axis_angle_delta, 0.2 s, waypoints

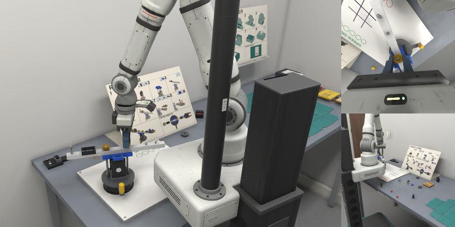R 288 242 193, 1 1 -100, -86 50 0, 24. Base. Camera -669 625 827, 77 -45 -45, -49 -87 2

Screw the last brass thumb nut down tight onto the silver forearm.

position: 0.0 0.0 -0.2; rotation: -0.04 0.03 -1.00 1.0; gripper: 0.0
base: 0.0 0.0 0.0
